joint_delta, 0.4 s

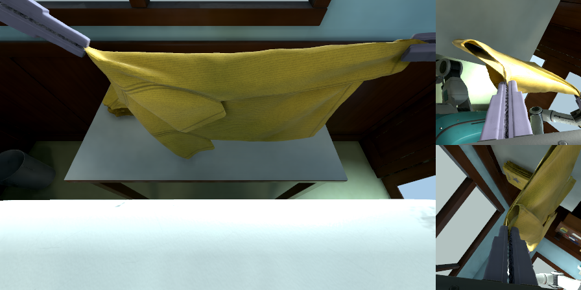R joints 13 48 42 122 -62 94 -52, 363 -277 1130, 44 85 -30, -84 27 -47, 3. L joints 118 75 -85 111 140 -82 -99, 366 192 1135, 6 -71 -70, 55 -56 62, 2. Torso joints 304. Base. Head 0 60. Camera 136 0 1256, 50 0 -87, 0 -100 0

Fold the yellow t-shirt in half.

R479468480475464507439497 L455491485503472542471498 B500500500
